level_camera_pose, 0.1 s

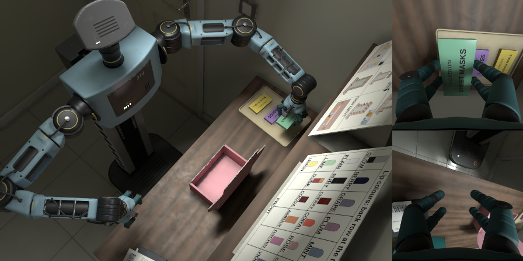R -243 1137 282, 10 96 25, 36 -26 90, 45, tips 19 -31 131, 19 31 131, -19 31 131, -19 -31 131. L 384 1193 692, 1 100 0, -75 0 67, 52, tips 19 33 131, 19 -36 131, -19 -36 131, -19 33 131. Base. Camera 2151, -1 89 46, 100 1 0
R439784320510596525536474590045t500500500i500500500m500500500r500500500 L596798423501600500425500567052t500500500i500500500m500500500r500500500 B500500500

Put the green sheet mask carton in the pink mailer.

R439784320510596525536474590046 L579797416500600500425499566038t500492499i500514498m500513498r500487498
